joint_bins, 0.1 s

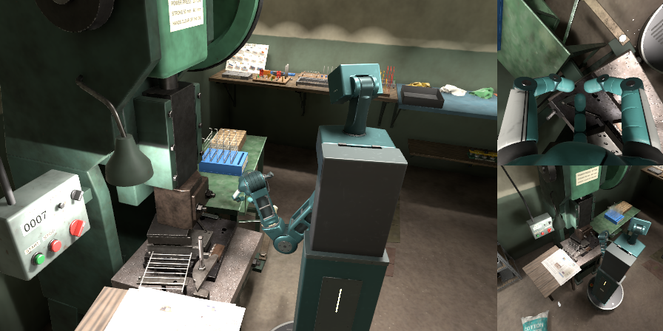R joints -84 23 136 -65 -107 -150, 267 339 932, 40 18 -90, -90 -8 -42, 17, tips 0 -19 137, 14 8 137, -14 8 137. Torso joints 545. Base. Camera -967 208 1754, 88 9 -47, 11 -99 3

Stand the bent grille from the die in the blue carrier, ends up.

112 136 134 121 124 116 22 128 130 128 128 128 128 128 128 128 128 128 128 128
